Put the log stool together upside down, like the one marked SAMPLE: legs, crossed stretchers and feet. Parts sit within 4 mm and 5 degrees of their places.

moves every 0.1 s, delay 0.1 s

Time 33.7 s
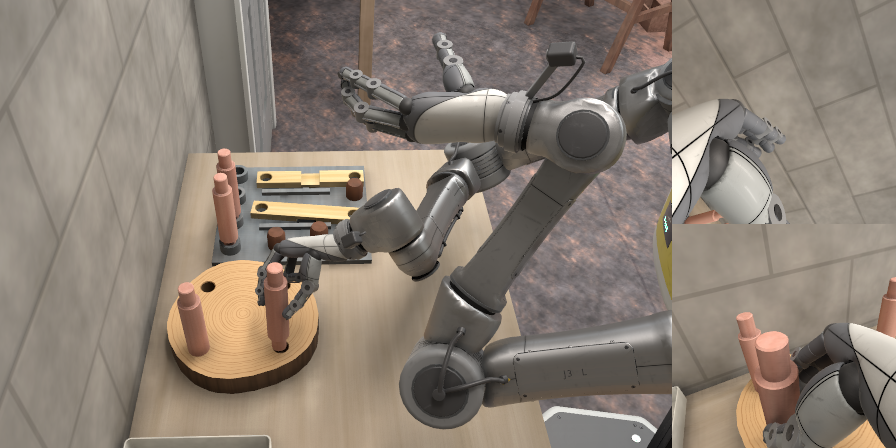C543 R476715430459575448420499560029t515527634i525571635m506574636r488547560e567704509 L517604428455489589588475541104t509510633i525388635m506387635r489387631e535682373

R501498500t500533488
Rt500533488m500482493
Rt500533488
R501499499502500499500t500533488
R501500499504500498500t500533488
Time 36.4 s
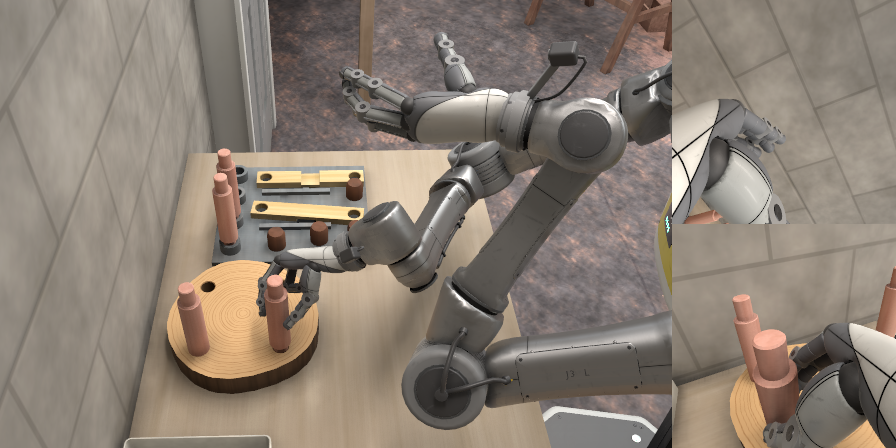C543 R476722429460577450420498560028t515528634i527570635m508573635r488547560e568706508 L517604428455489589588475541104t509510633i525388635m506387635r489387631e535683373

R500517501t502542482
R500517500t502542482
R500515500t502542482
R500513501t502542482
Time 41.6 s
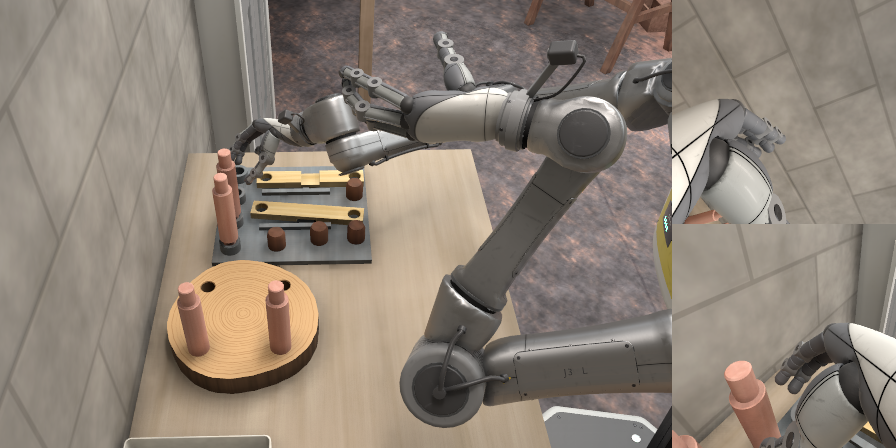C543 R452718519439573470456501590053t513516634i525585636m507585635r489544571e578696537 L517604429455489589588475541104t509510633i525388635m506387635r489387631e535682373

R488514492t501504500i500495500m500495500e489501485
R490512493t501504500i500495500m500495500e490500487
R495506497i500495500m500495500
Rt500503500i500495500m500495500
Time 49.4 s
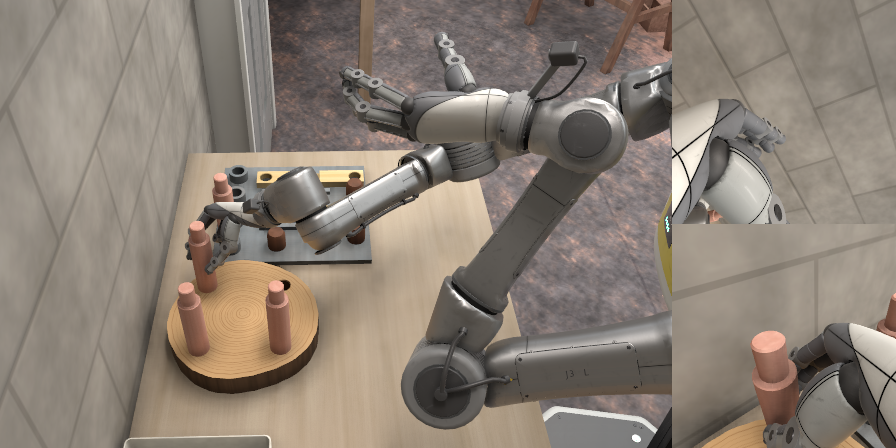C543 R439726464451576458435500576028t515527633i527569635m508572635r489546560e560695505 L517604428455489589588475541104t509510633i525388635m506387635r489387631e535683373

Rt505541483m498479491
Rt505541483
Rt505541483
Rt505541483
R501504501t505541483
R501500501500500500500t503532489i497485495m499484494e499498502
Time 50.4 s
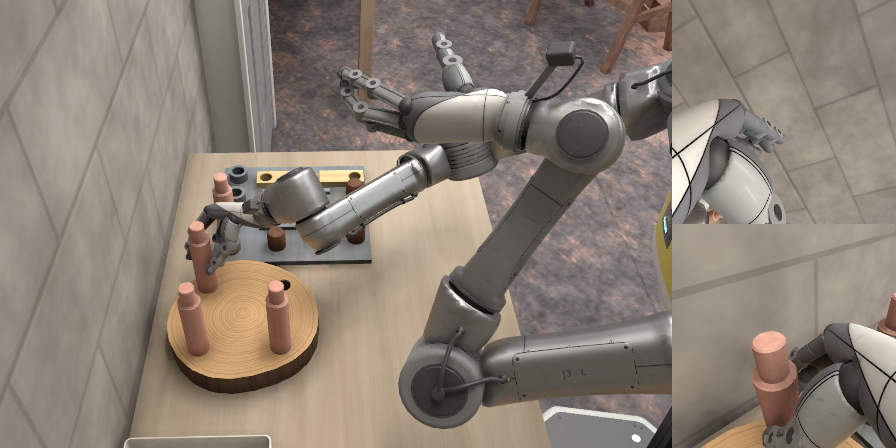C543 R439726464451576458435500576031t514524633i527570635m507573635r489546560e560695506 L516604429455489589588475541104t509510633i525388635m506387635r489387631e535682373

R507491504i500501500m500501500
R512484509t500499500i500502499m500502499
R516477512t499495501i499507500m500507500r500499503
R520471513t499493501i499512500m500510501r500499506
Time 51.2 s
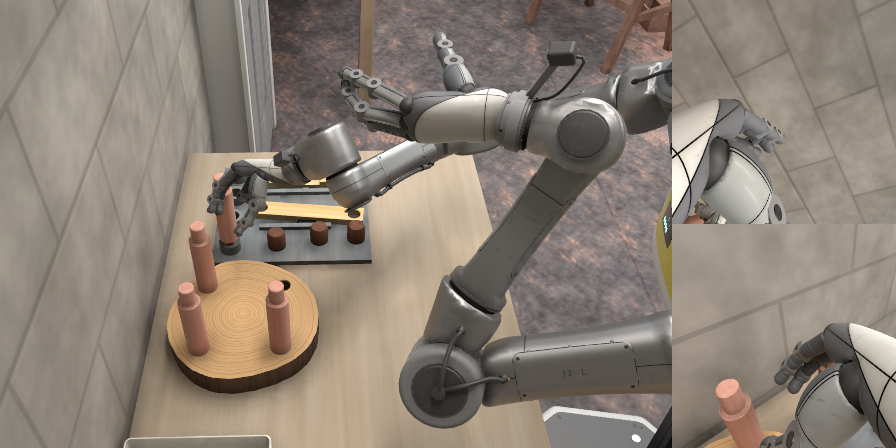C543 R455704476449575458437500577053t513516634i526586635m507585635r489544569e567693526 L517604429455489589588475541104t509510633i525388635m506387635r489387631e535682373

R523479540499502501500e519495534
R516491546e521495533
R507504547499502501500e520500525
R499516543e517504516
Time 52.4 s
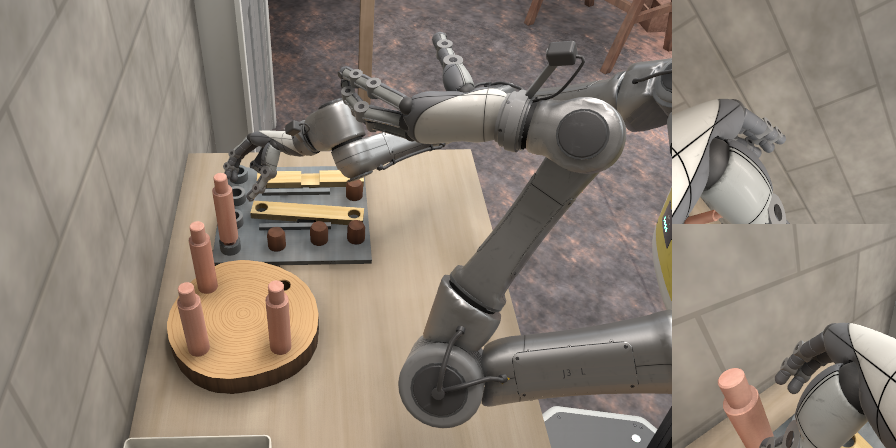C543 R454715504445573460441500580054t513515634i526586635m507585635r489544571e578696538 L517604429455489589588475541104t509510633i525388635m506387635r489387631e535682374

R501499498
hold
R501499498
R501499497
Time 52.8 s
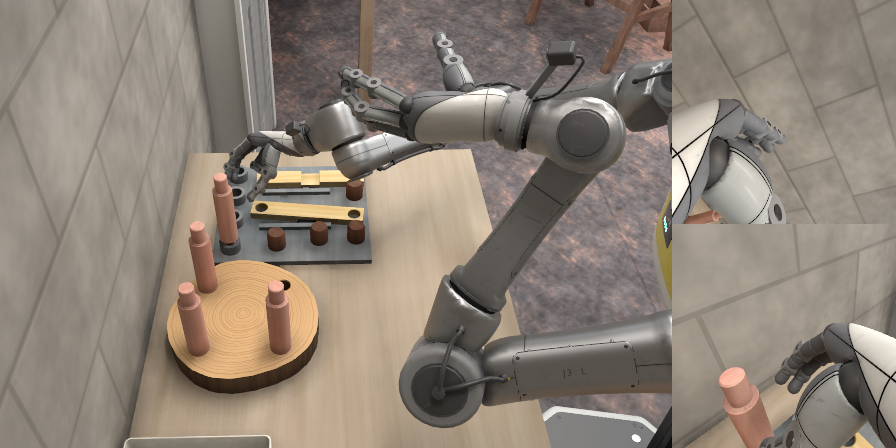C543 R454715503445573460441500580054t513515634i526586635m507585635r489544571e578696537 L517604429455489589588475541104t509510633i525388635m506387635r489387631e535682374

hold
hold
hold
R495505496
R490512492t500502500i500498500m500498500
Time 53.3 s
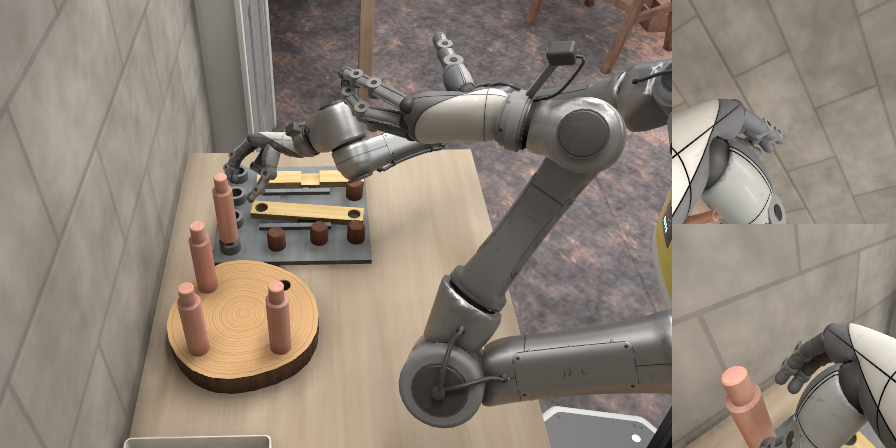C543 R454715503445573460441500580054t513515634i526586635m507585635r489544571e577696537 L517604429455489589588475541104t509510633i525388635m506387635r489387631e535682374

R488517490t501505500i500495500m500495500
R488517489t501505500
R489515490t501505500i500495500m500495500
R491512492t501504500i500495500m500495500
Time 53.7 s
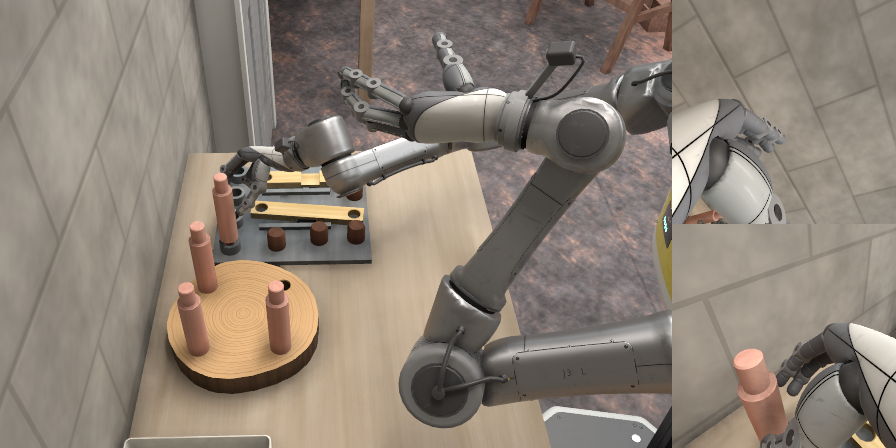C543 R448722499446573459440500580046t513519634i526582635m507581635r489544571e574699531 L517604429455489589588475541104t509510633i525388635m506387635r489387631e535682374

R496506495t501504500i500495500m500495500
Rt501504500i500495500m500495500
Rt501504500i500495500m500495500
Rt501504500i500495500m500495500
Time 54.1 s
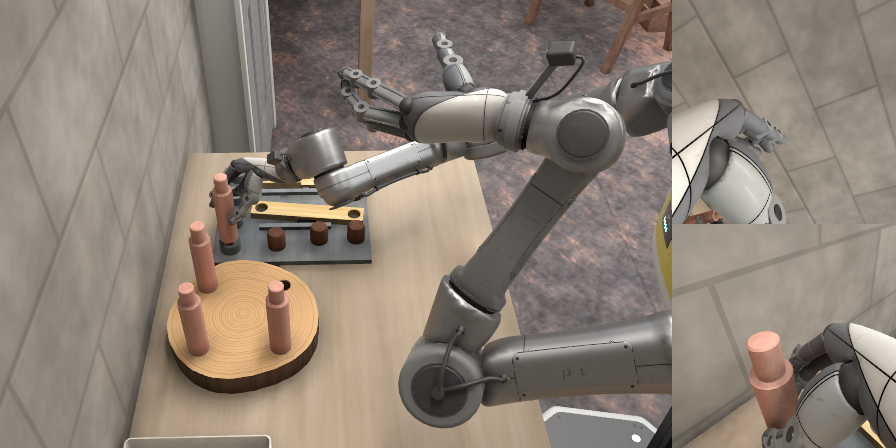C543 R446725497445573460441500580035t514524634i526575635m507575635r489544571e572700527 L517604429455489589588475541104t509510633i525388635m506387635r489387631e535682374

Rt500499500i500495500m500501500
Ri500495500
Rt501508498i499497499m500495498
Rt502523495i499493498m500489497r500500497
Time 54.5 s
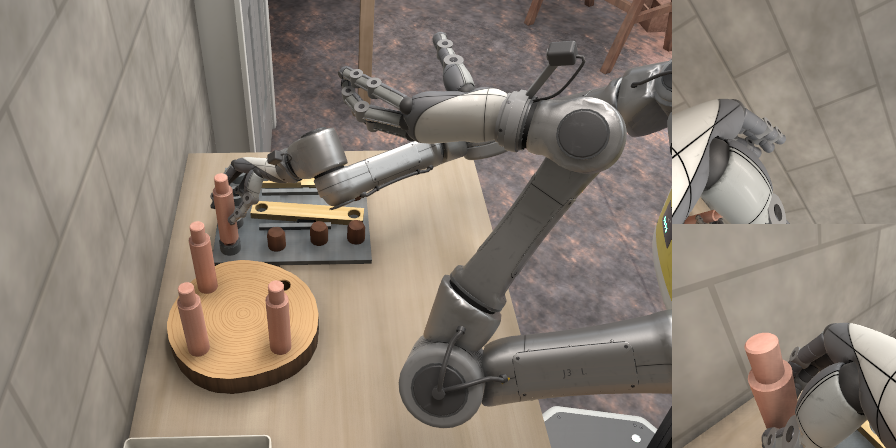C543 R446725497445573460441500580034t514523634i526571636m507575635r489544571e572700527 L517604429455489589588475541104t509510633i525388635m506387635r489387631e535682374

Rt502524494i499493497
Rt502524494i499490497m499489497r500500497
Rt502524493i498489496m499488495r500500497
Rt502524493i498489497m499487495r500500497
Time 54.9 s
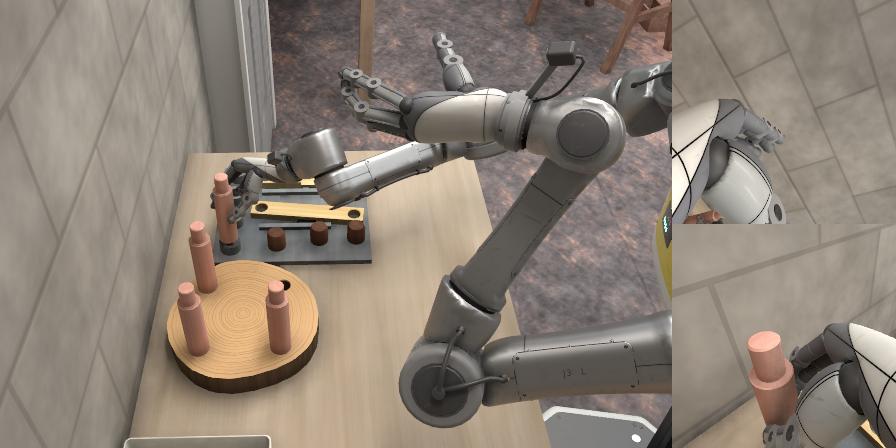C543 R446725497445573460441500580030t515527634i526571635m507574635r489544568e572700527 L517604429455489589588475541104t509510633i525388635m506387635r489387631e535682374

R501498500t502524493r500500497
R501498501t502524493r500501497
Rt502524493r500501497
Rt502524493m500488496r500501497
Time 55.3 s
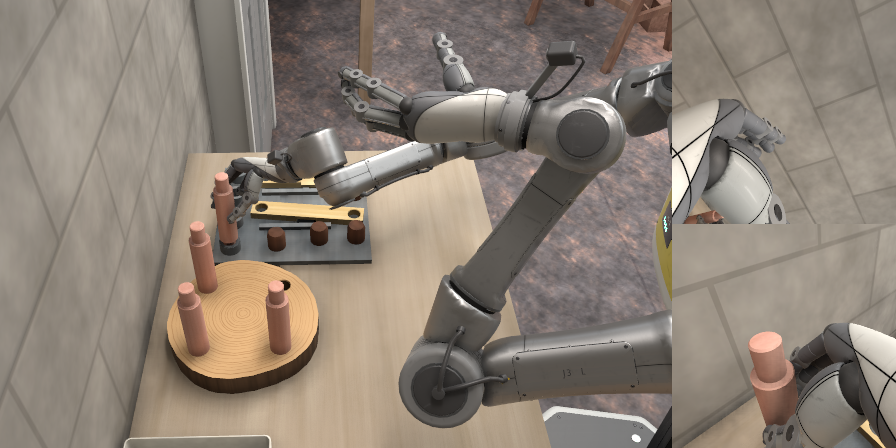C543 R446725497445573460441500580029t515526634i526571635m507573635r489544564e572700527 L517604429455489589588475541104t509510633i525388635m506387635r489387631e535682374

Rt502524493r500501497
Rt502524493
R501493499t502524493r500501499
R501484500t502524493e496491503
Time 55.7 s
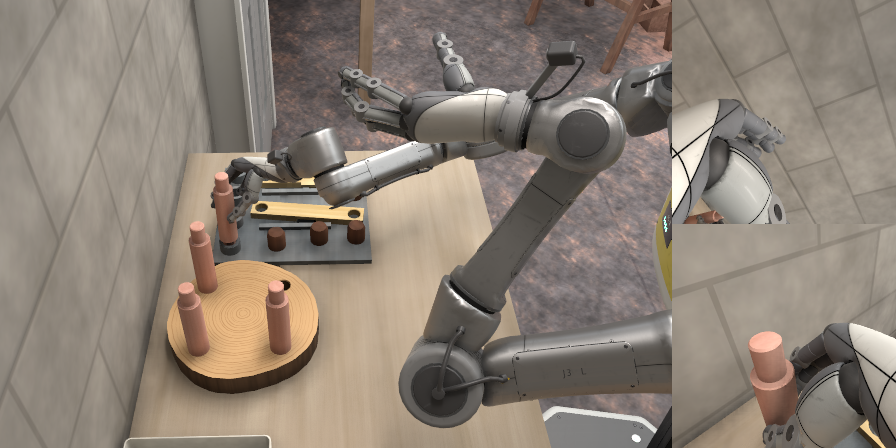C543 R446725497445573460441500580029t515527634i526571635m507573635r489546561e572700527 L517604429455489589588475541104t509510633i525388635m506387635r489387631e535682374

R503479498t502524493e496489505
R506480495t502525492i498488496m499487495
R513482488500499500500t502529491i498487496m499485495
R522481478500498500500t503532489i498485495m499484493
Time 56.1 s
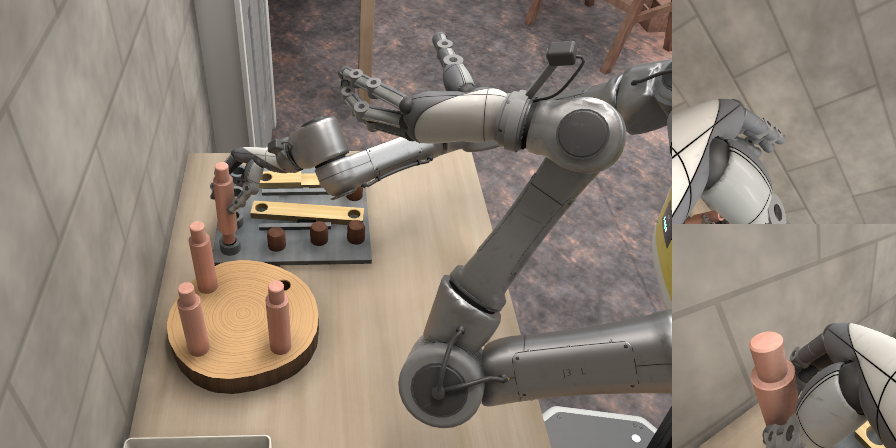C543 R447718496445573460441500581029t515527634i526571635m507573635r489546560e572697529 L517604429455489589588475541104t509510633i525388635m506387635r489387631e535682374

R529482469500497499500t503533488i498484495m499483493
R533483463501497499500t503533488e503503501
R534488460501497499500t503533488e503505498
R535497459501496499500t503533488e503510494
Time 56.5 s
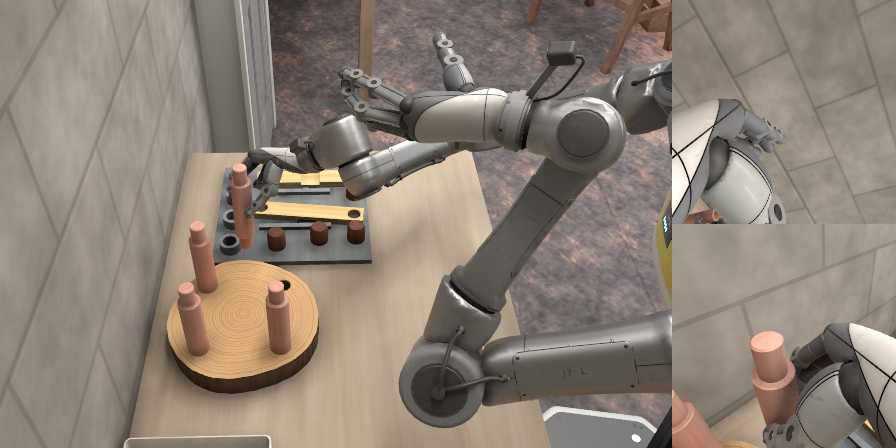C543 R458711484447574458438500578029t515527634i526571635m507573635r489546560e574698531 L517604429455489589588475541104t509510633i525388635m506387635r489387631e535682373

R532503460500496499500t503533488e503513491
R527505466500497499500t502533488e503512490
R520508476t502533488e503510492
R511511488t502533488e503508496
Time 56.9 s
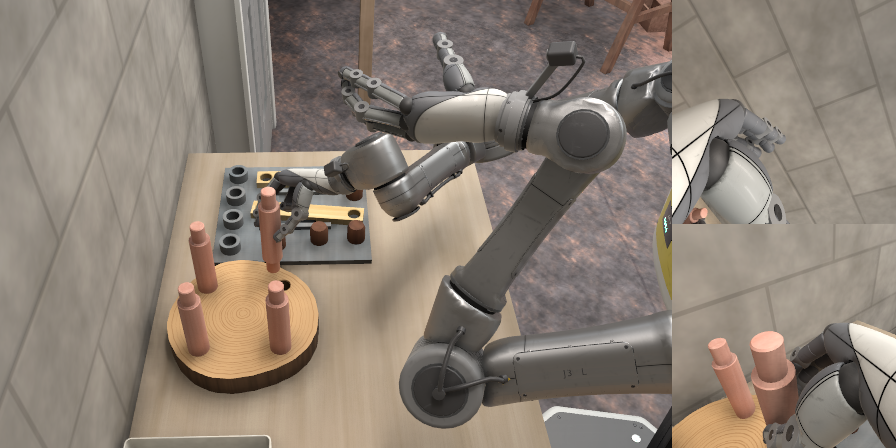C543 R472711468449574457435500576029t515527634i526571635m507573635r489546560e576703528 L517604429455489589588475541104t509510633i525388635m506387635r489387631e535682373

R505509495500499500500t502533488
Rt502533488
Rt502533488
Rt502533488
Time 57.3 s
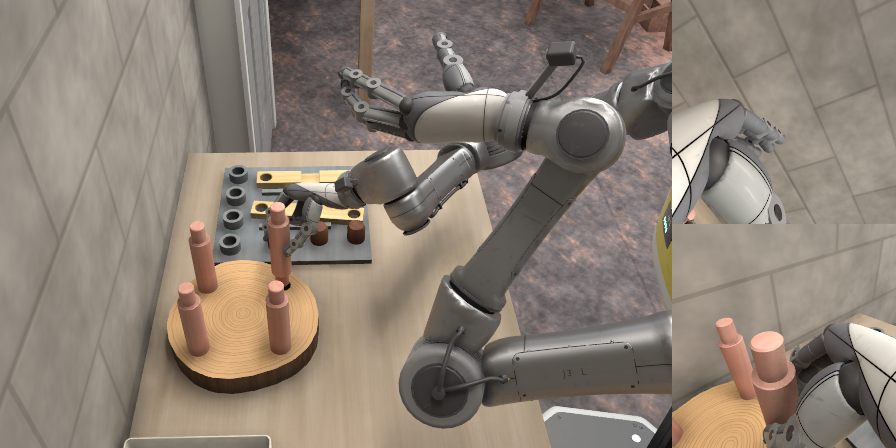C543 R475715465450575456434500575029t515527634i526571635m507573635r489546560e577706527 L517604429455489589588475541104t509510633i525388635m506387635r489387631e535682374

Rt502533488
R501500499t502533488
R501503499501500499500t502533488
R501506499t502533488
R501507500t502533488
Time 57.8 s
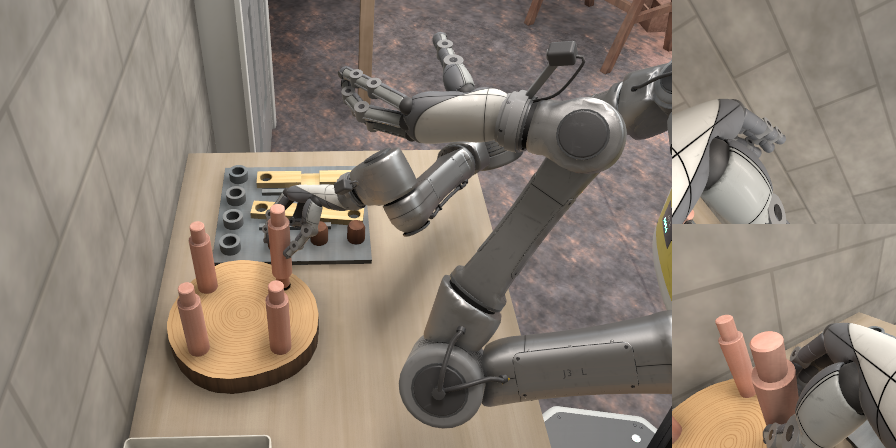C543 R475716465451575457434500575029t515527634i526571635m507573635r489546560e577706527 L517604429455489589588475541104t509510633i525388635m506387635r489387631e535682374

R501509500t502533488
R501511500t502533488
R502511500t502532488
Rt501532488
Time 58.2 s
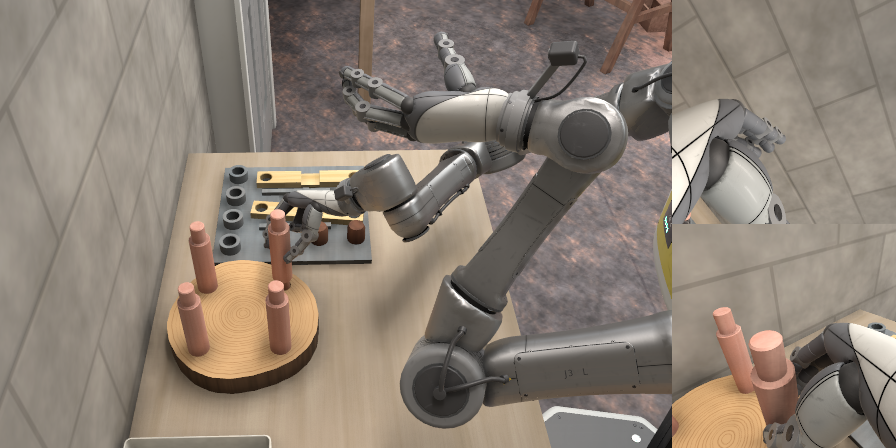C543 R475719465450575457434499575029t515527634i526571635m507573635r489546560e578707526 L517604429455489589588476541104t509510633i525388635m506387635r489387631e535682373

R500507500t501532488
Rt501532489i498485495
Rt501532489
R501507500t503540484i497481493m499479491
R501510500t503541483i497480493m499478491
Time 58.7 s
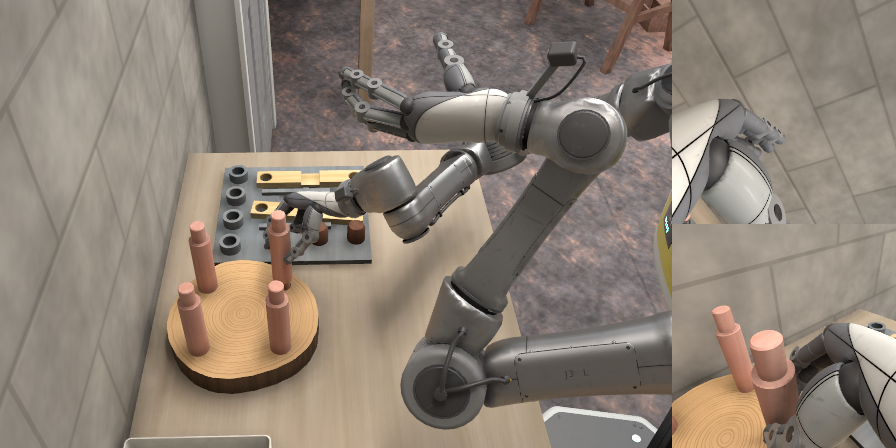C543 R475720465450575457434499575029t515527634i526571635m507573635r489546560e578708526 L517604429455489589588475541104t509510633i525388635m506387635r489387631e535683373

R500512500t503542482
R500512500t503542482
R500510500t503542482
R501508500t503542482m498478490
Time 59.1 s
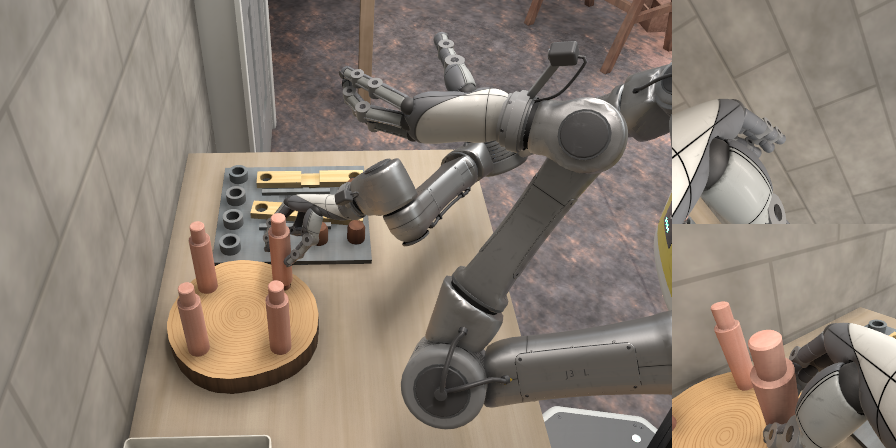C543 R475722465450575456434499575028t515527634i526571635m507573635r489546560e579709526 L517604429455489589588475541104t509510633i525388635m506387635r489387631e535683373

R501507500t503542482
Rt503542482
Rt503542482
R501509500t503542483
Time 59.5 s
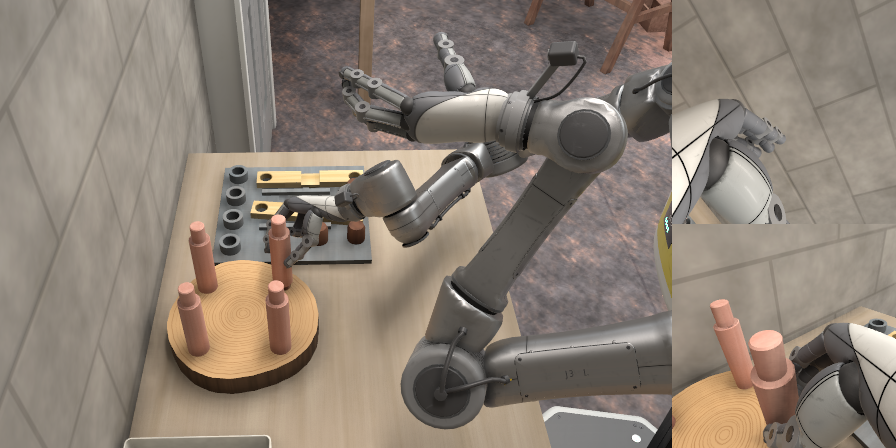C543 R475722465450575456434499575028t515527634i526571635m506573635r489546560e579709526 L517604429455489589588475541104t509510633i525388635m506387635r489387631e535683373

R501514500t503542483e502502499
R501517500t503542482
R500517500t503542482
R500514500t503542482
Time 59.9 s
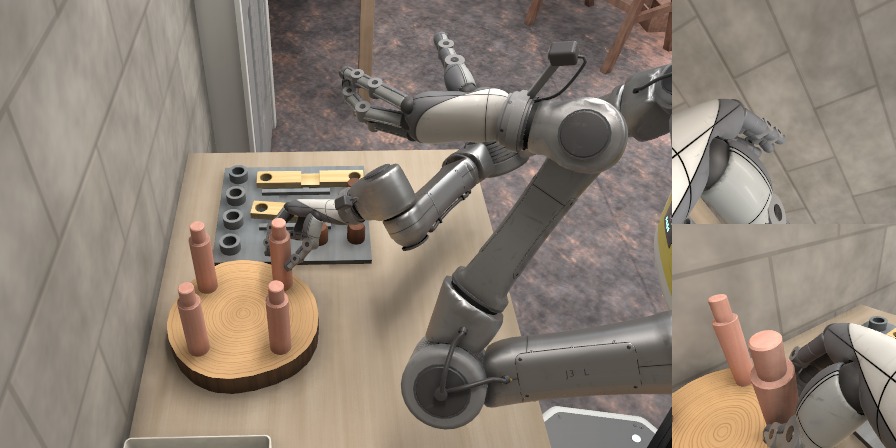C543 R475725465450575456434499575028t515527634i526571635m506573634r489546560e580709526 L517604429455489589588475541104t509510633i525388635m506387635r489387631e535683373

R501511500t505542482m499479492
Rt505542482
Rt505542482
Rt505542482
R500507500t505542482
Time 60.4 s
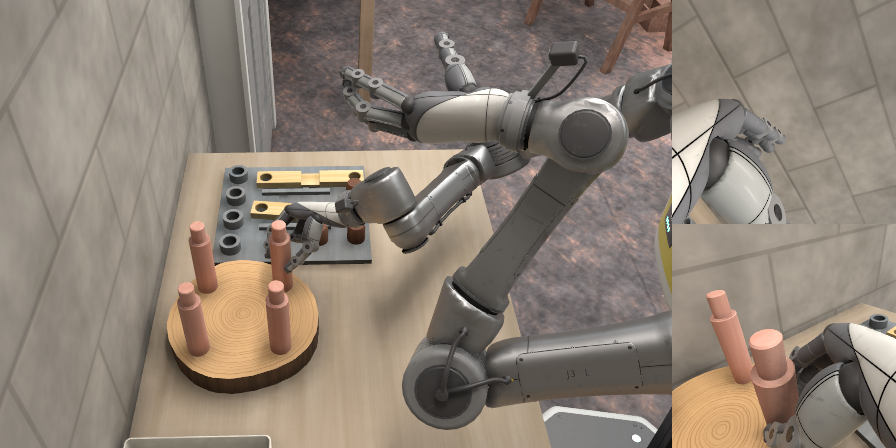C543 R475726465450575456434499575028t515528634i526571635m506573635r489546560e580710526 L517604429455489589588476541104t509510633i525388635m506387635r489387631e535683373

R501502500500500500500t505542482
R501500500t502523493i498489497m500489496
R501499500t500501500i500499500m500499500
R502499500t500499500i500501500m500501500
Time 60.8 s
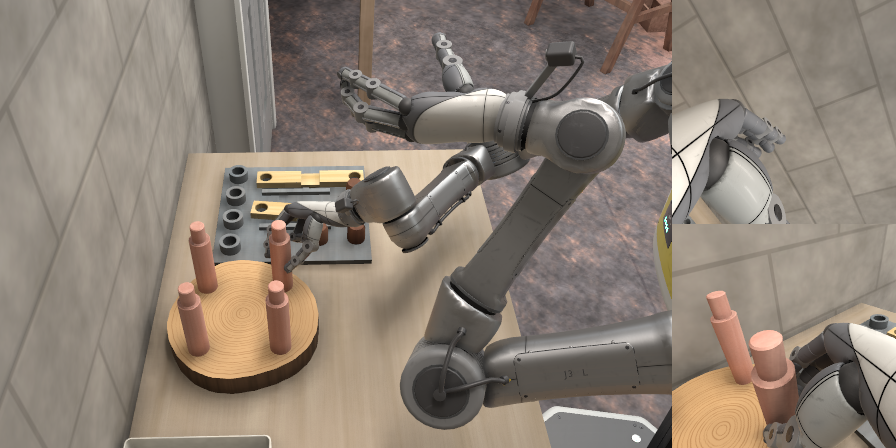C543 R475725465450575456433499575029t515527634i526571635m506573635r489546560e580710526 L516604429455489589588475541104t509510633i525388635m506387635r489387631e535683373

R502499500
R505495502i500501500
R510487507t500500499m500501500
R512482510t499495500i500504500m500505500r500500501e502492513
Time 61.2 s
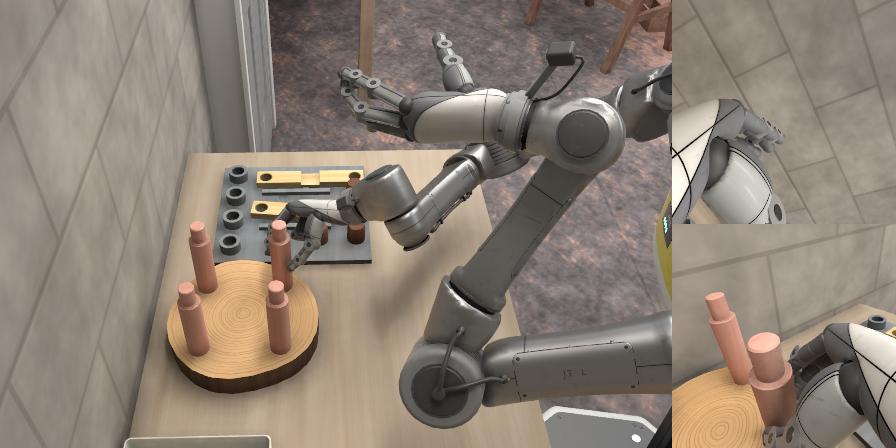C543 R477723466450575456434499575034t514525634i527575636m505575635r489546560e581710528 L516604429455489589588475541104t509510633i525388635m506387635r489387631e535682373

R512482511500500499500t499492500i499508499m501509500r500498505
R512487517501502497500t498491500i499513499m501511500r500497507
R512494527502505495500t499493500i499510500m501509500r500498507
R513500538503508492500m501504500r500499506e506491517
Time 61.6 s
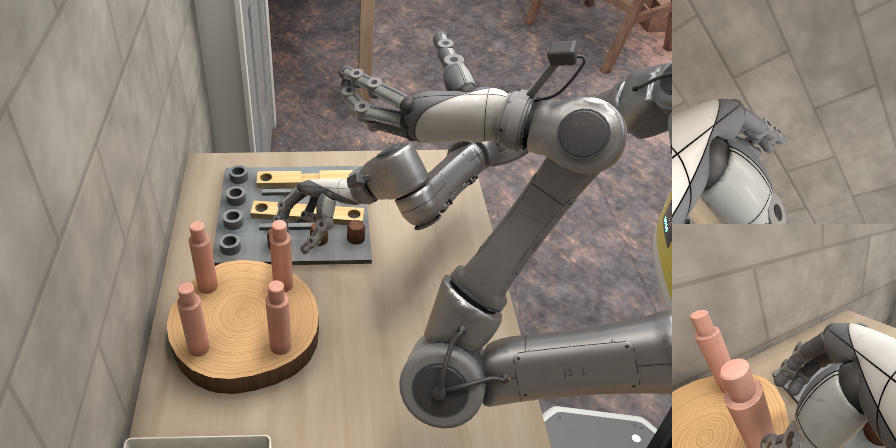C543 R481718473451577458435500576052t513517634i526585635m506585635r489544566e582707532 L517604429455489589588475541104t509510633i525388635m506387635r489387631e535682373

R515502546504511489500e505488518
R515504549505512487500e504488516
R514507548506512486500i500499500e503489513
R513509547506513486500e501490510
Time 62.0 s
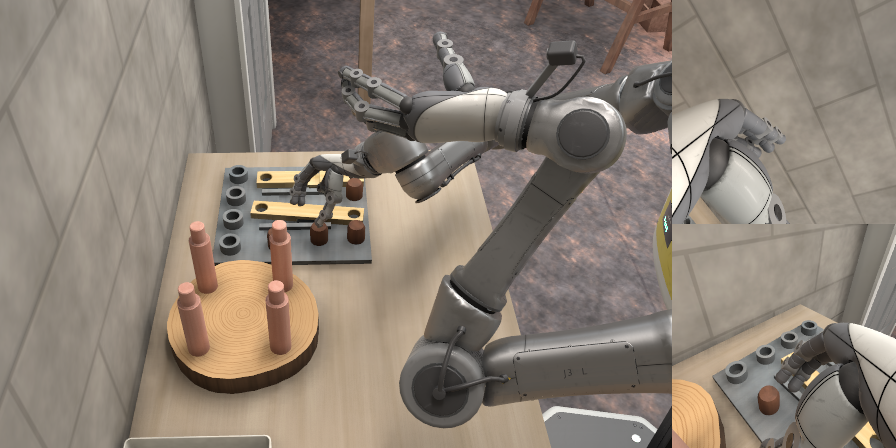C543 R487720494459586470449505586057t513514634i525588635m507588635r489543571e586703540 L517604429455489589588475541104t509510633i525388635m506387635r489387631e535682373

R511510546506514486500e499491507
R510510545506513486500e497490505
R509509545506513486500e496490504
R508509547506513487500e496489504
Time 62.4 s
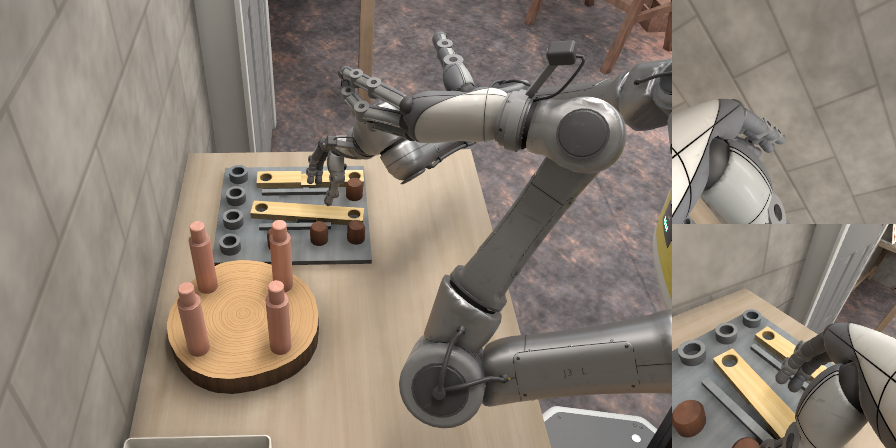C543 R492725515473595484468506594057t513514634i525587635m507588635r489543571e587699545 L517604429455489589588475541104t509510633i525388635m506387635r489387631e535682373

R508509549506513487500e495489504
R509510550505513487500e495489504
R509510550505512487500
R508509543505510490500
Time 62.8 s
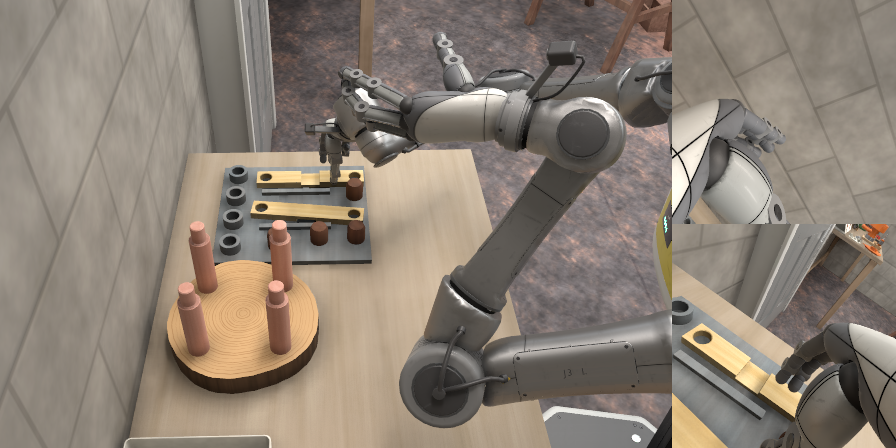C543 R497731540493600496490503599057t513514634i525587635m507588635r489543571e585693548 L517604429455489589588475541104t509510633i525388635m506387635r489387631e535682373

R506508532504507493500
R504505519502504496500
hold
R501499500
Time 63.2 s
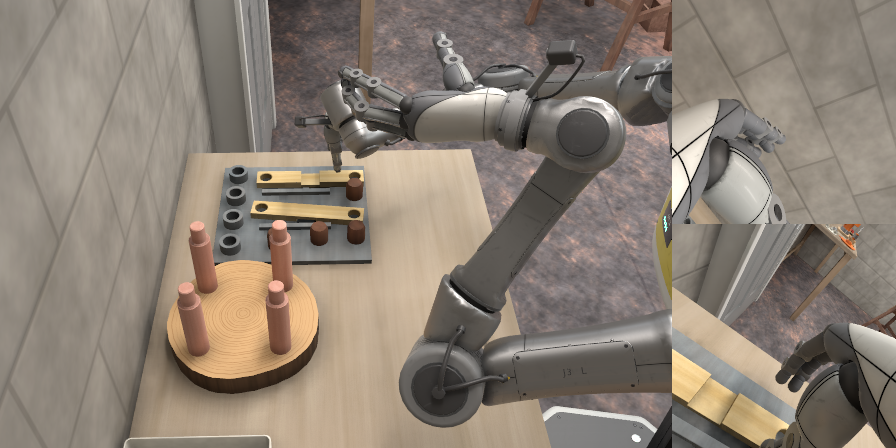C543 R499734550500600499497501600057t513514634i525587635m507588635r489543571e585692548 L517604429455489589588475541104t509510633i525388635m506387635r489387631e535682373

hold
hold
hold
R501508499
R501517499t500502500i500498500m500498500
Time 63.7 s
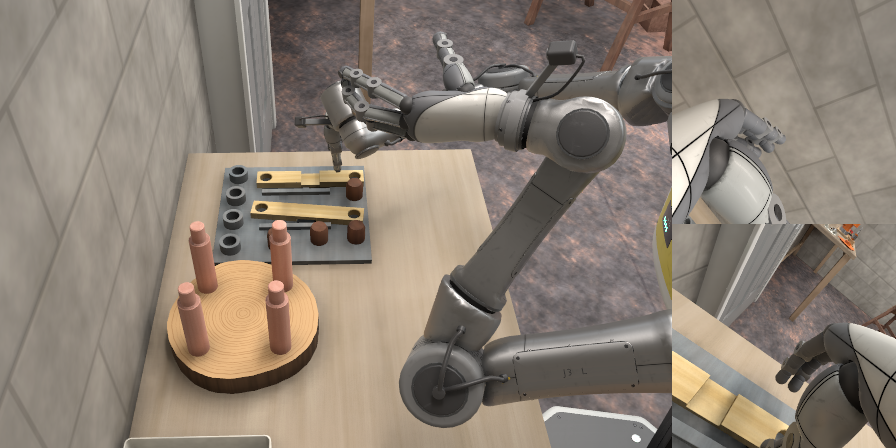C543 R498734550500600500497500600057t513514634i525587635m507588635r489543571e585692548 L517604429455489589588475541104t509510633i525388635m506387635r489387631e535682373

R501522499t501505500i500495500m500495500
R501523499e500507495
R501521499t501504500i500495500m500495500e500505496
R501516499t501504500i500495500m500495500
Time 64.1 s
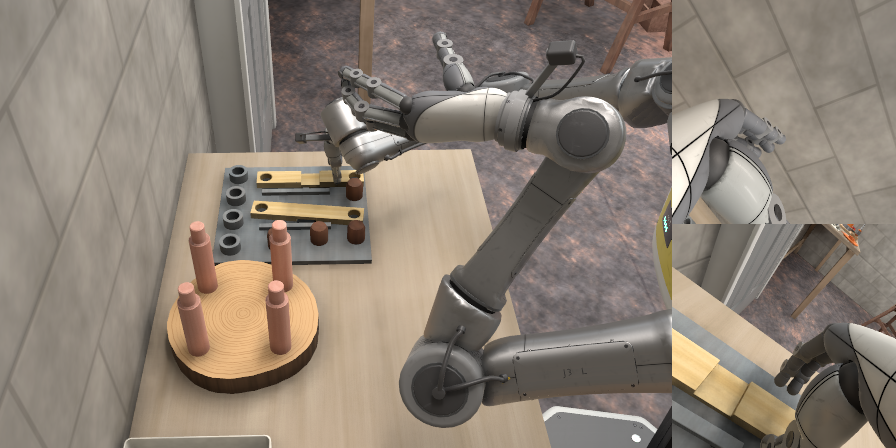C543 R498744550500600500497500600048t513518634i525583635m507583635r489543571e586696547 L517604429455489589588475541104t509510633i525388635m506387635r489387631e535682373

R502508499i500495500m500495500
R501502499t500503500i500495500m500495500
Rt500503500i500495500m500495500
Ri500495500m500495500
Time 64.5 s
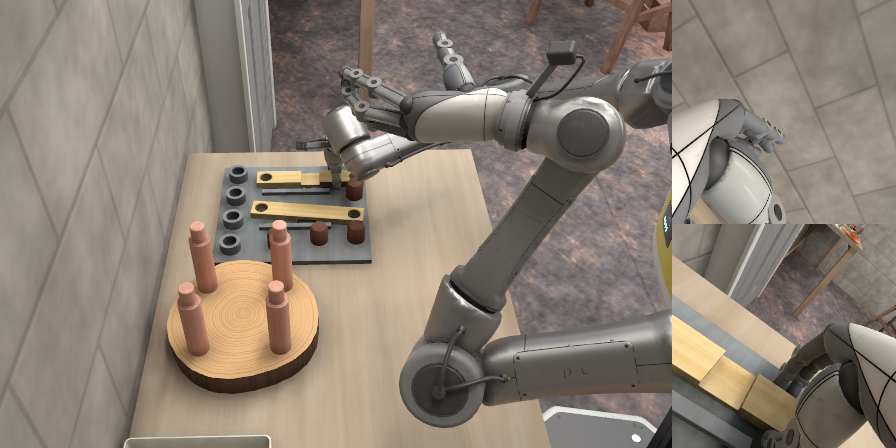C543 R498748550500600500497500600038t514522634i525576635m507576635r489543571e586697546 L517604429455489589588475541104t509510633i525388635m506387635r489387631e535682373

R501498499t500499500i501500500m500499500
Rt501514498i499495499m499495498r500500499
Rt502528493i499488497m499489496r500500497
Rt504537488i498483495m499484493
Rt503534488r500500497
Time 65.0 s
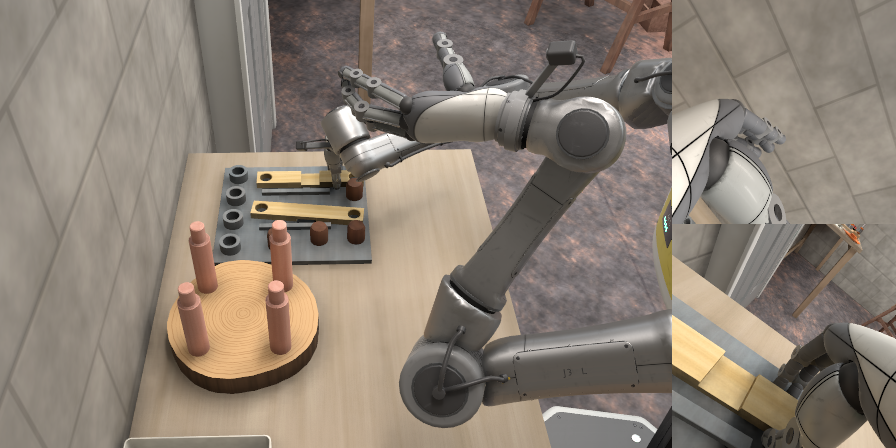C543 R498748550500600500497500600035t514524634i525575635m507575635r489543570e586697546 L517604429455489589588475541104t509510633i525388635m506387635r489387631e535682373

Rt503535488i497480494m499481493r500500497
R501497499t503535488r500500497
R501487499500498500500t503535488i498480494r500501497
R501476499500495500500t503536487m500482493r500501497
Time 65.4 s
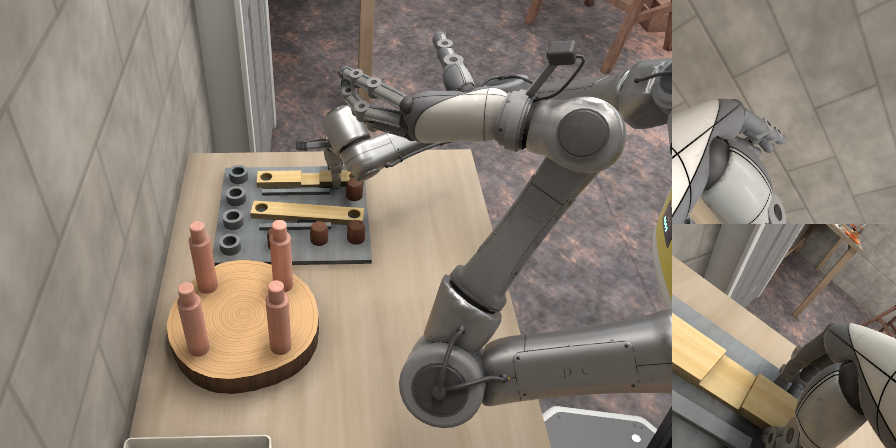C543 R498748550500600500497500600034t514525634i525575635m506574635r489543566e586697546 L517604429455489589588475541104t509510633i525388635m506387635r489387631e535682373

R499464497500490500500t503536487r500501497
R498456494500484500500t503536487r500501497
R496454491500482500500t503536487e501477514
R494457487500481500500t503536487r500501499e498477511
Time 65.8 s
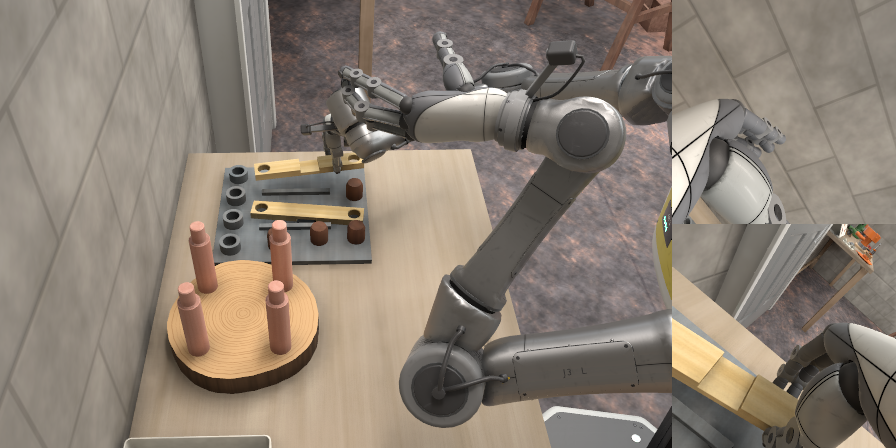C543 R498731549500600500478500598034t514524634i526574635m507574635r489545561e588689552 L517604429455489589588475541104t509510633i525388635m506387635r489387631e535682373

R492462484500481500500t503536487r500502499e496481507
R490465481500481500500t503536487e494482504
R488468479500481500500t503536487
R487471477499481501500t503536487
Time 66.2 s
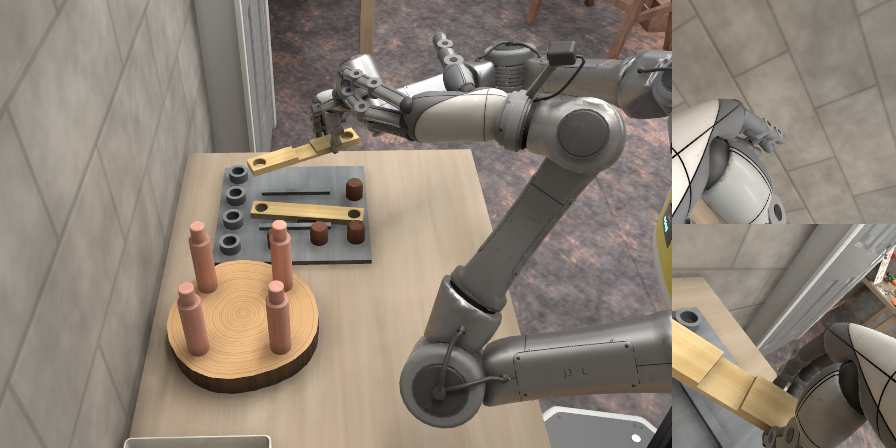C543 R494717543500600500455500589034t514524634i526574635m507574635r489547560e587682555 L517604429455489589588475541104t509510633i525388635m506387635r489387631e535682373

R487474476499481501500t503536487
R487476475500481500500t503536487
R487478474500481500500t503536487
R486480473499481501500t503536487
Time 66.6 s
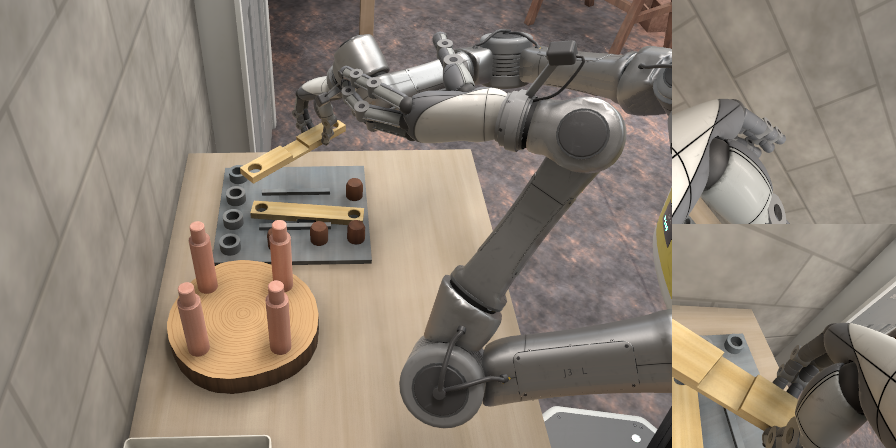C543 R488706533500600500431500572034t514524634i526574635m507574635r489547560e583677554 L517604429455489589588475541104t509510633i525388635m506387635r489387631e535682373

R486482473499481501500t503536487
R486483473500481500500t503536487
R487485472500481500500t503536487e488489493
R486485472499481501500t503536487
